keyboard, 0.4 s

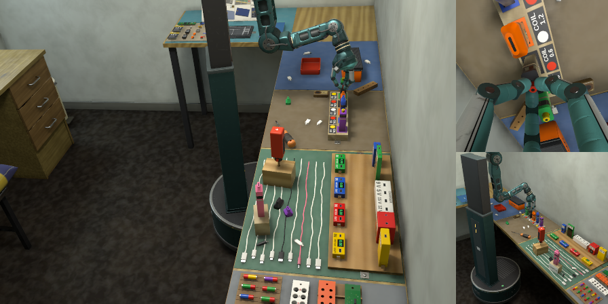R 377 1028 1721, 0 100 0, -48 0 88, 6, tips 0 -10 152, 11 6 152, -9 5 152. Base. Camera 1148, -6 61 79, 99 10 0

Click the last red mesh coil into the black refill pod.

> r1 z2 thumb 0 -11 6 index 15 8 8 middle -16 9 9
